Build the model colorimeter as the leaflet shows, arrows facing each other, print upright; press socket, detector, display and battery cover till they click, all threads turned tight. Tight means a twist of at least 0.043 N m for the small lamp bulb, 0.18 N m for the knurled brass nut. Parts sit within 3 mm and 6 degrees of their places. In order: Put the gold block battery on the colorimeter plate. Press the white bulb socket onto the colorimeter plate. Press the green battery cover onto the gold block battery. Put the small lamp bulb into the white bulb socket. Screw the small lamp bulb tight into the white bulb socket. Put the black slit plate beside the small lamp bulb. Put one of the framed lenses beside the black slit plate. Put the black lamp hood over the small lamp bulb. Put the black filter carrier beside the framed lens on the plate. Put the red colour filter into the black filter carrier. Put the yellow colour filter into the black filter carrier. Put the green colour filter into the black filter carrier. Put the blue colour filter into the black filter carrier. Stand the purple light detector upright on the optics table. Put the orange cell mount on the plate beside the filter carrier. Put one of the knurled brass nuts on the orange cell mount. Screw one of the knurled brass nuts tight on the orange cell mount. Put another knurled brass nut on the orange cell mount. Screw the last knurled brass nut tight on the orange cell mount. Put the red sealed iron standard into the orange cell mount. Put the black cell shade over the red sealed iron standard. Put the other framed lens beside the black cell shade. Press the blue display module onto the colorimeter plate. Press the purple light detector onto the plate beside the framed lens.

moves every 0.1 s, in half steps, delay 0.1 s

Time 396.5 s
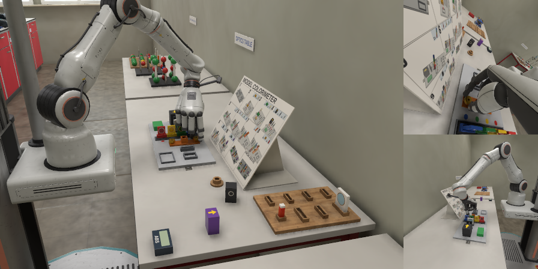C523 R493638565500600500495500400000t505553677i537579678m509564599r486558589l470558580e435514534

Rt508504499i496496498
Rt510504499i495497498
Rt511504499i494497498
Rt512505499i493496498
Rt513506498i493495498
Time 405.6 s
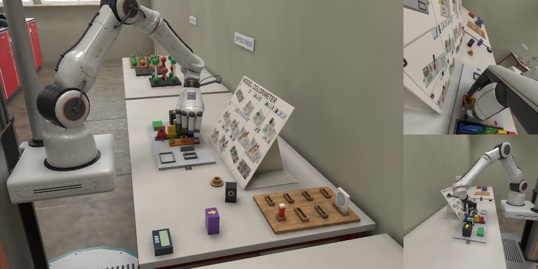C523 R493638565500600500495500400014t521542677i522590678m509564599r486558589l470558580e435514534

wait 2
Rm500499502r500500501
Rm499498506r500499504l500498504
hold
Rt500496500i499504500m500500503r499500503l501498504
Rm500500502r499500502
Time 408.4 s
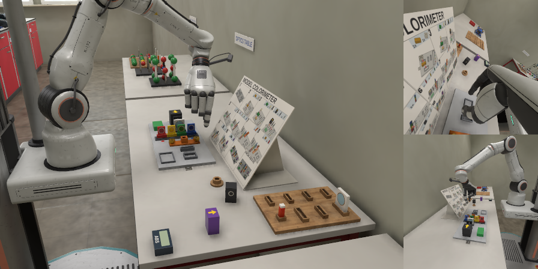C523 R505610538499600501500501400020t521537677i521595678m509562606r486557594l470555585e428499512

R545482398498496500500
R547486396498496498500
R547488396496494498500
R545490398498494498500
R545494398498494498500
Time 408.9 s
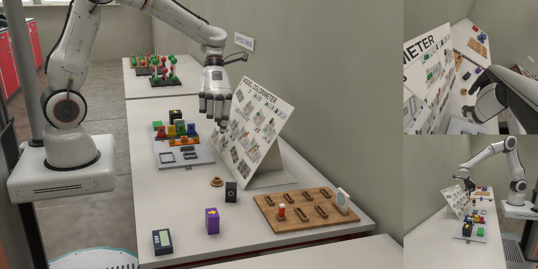C523 R516606514499600501505501400020t521537677i521595678m509562606r486557594l470555585e427497504

R547496396498494498500
R547500396498494498500
R545502396498496498500
R545504398498496498500
R547508398498494498500
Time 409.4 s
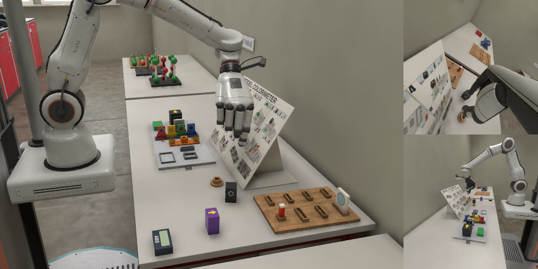C523 R530606484498600501511501401020t521537677i521595678m509562606r486557594l470555585e432498495

R547512398496494498500
R545516398496494498500
R545522398498494498500
R545528400
R543534404498496496500
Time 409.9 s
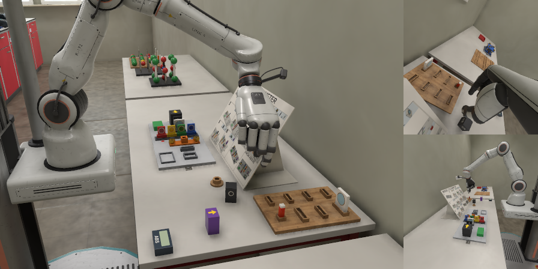C523 R541609460498600500516501401020t521537677i521595678m509562606r486557594l470555585e439501489

R539544414498494496500
R532552428
R520552452498498498500
R508542476
R502522494
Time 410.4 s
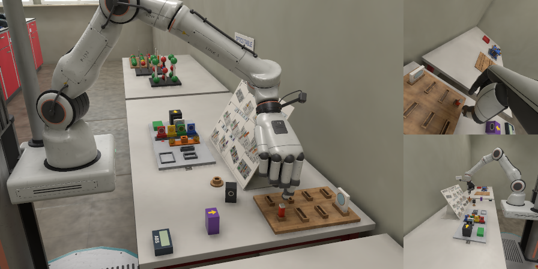C523 R551621439498600501519501402020t521537677i521596678m509562606r486557594l470555585e450508482

R500508500
Ri500501500m499500500
hold
hold
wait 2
R498498502i501500500
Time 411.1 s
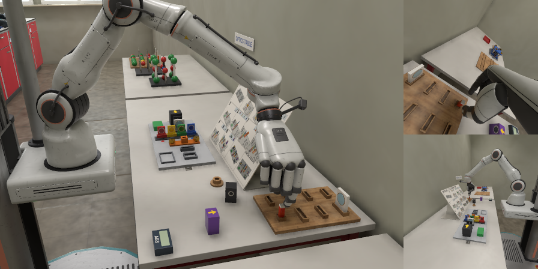C523 R552624438499600500519500402021t521537677i522596678m508562606r486557594l470555585e451510481

hold
hold
hold
R500508500500498498500i499500500
R500518500
R500526500
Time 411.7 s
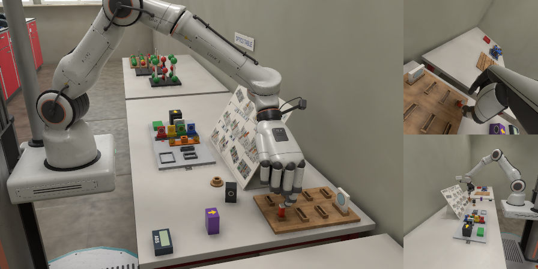C523 R552625438500600500520500402020t521537677i523596678m508562606r486557594l470555585e451510481

R500530500500500498500
R500528500
R498522500t501504500i500498500
R498512500t500506500i500493500
R498508500t500506500i500496500
